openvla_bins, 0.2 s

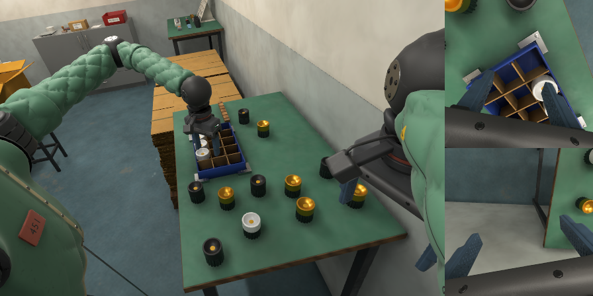R 219 104 350, 11 79 61, -44 -51 74, 110. L -50 2 853, 12 79 61, -82 -27 50, 68. Base. Camera 638, -12 -79 -61

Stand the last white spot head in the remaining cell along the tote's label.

128 128 128 128 128 128 255 144 147 101 128 128 128 158 128 128 128
